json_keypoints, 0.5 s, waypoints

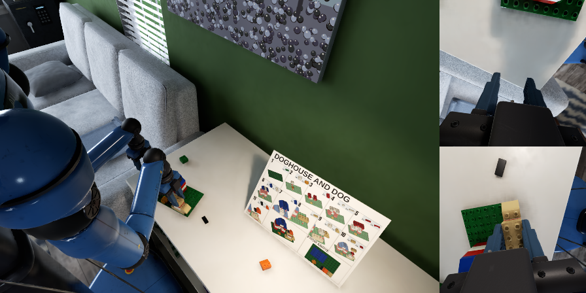R 372 4 73, 11 -29 -95, -94 -34 0, 30. L 359 261 72, 0 1 -100, -95 -32 0, 41. Base. Camera 126 -548 978, 45 53 -72, 76 -65 0
{"right": {"points": [359.3, 38.6, 187.4, 396.1, 12.3, 73.4, 348.7, -5.0, 73.3]}, "left": {"points": [359.3, 259.9, 192.4, 330.3, 250.8, 72.4, 387.8, 270.3, 72.4]}, "base": [0.0, 0.0, 0.000]}

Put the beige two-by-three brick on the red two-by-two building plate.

{"right": {"points": [359.4, 38.7, 185.1, 403.2, 15.0, 71.2, 341.8, -7.5, 71.0]}, "left": {"points": [359.7, 260.0, 192.7, 330.6, 250.9, 72.8, 388.1, 270.3, 72.7]}, "base": [0.1, 0.1, 0.000]}
